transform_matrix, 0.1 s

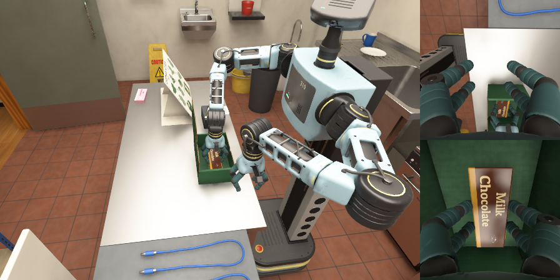R 408 -40 41, 0 0 -100, -100 0 0, 47, tips 19 -31 131, 19 32 131, -19 32 131, -19 -31 131. L 344 239 195, 0 0 -100, 100 0 0, 46, tips 18 32 131, 19 -31 131, -19 -32 131, -19 31 131. Base. Camera 548 727 834, -11 -74 -66, -99 13 2
right matrix: -0.003 -1.000 -0.002 0.408 -1.000 0.003 0.000 -0.040 0.000 0.002 -1.000 0.041; gripper: 0.047; thumb: 0.019 -0.031 0.131; index: 0.019 0.032 0.131; middle: -0.019 0.032 0.131; ring: -0.019 -0.031 0.131
left matrix: -0.002 1.000 -0.004 0.344 1.000 0.002 0.000 0.239 0.000 -0.004 -1.000 0.195; gripper: 0.046; thumb: 0.018 0.032 0.131; index: 0.019 -0.031 0.131; middle: -0.019 -0.032 0.131; ring: -0.019 0.031 0.131
base: 0.000 0.000 0.000

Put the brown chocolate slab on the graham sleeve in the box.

right matrix: -0.003 -1.000 0.000 0.408 -1.000 0.003 0.001 -0.040 -0.001 0.000 -1.000 0.039; gripper: 0.032; thumb: 0.019 -0.022 0.129; index: 0.019 0.019 0.128; middle: -0.019 0.018 0.128; ring: -0.019 -0.018 0.128
left matrix: -0.002 1.000 -0.005 0.344 1.000 0.002 0.001 0.239 0.001 -0.005 -1.000 0.195; gripper: 0.047; thumb: 0.018 0.031 0.130
